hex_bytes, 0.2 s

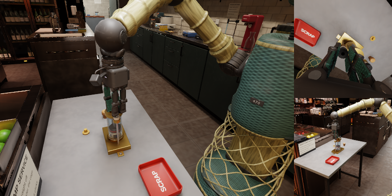R -98 301 474, -1 100 1, -66 -1 75, 25. Base. Camera 496, 1 48 87, 100 -3 0

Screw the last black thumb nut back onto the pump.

7FA7FF86D800800800FFE800800800
